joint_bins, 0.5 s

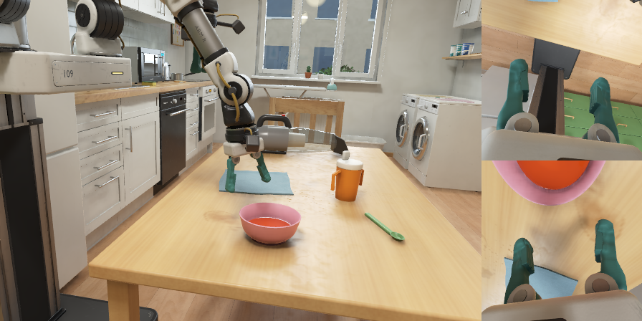R joints -18 65 -9 82 16 24 53, 545 -84 837, 17 1 -98, -77 -63 -14, 72. L joints -21 15 1 116 0 49 22, 400 43 1066, 0 0 -100, 0 -100 0, 72. Torso joints 739. Camera 647 -783 1069, -16 95 -25, 98 18 4

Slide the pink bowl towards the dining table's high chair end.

128 140 128 118 129 126 130 255 128 128 128 128 128 128 128 255 128
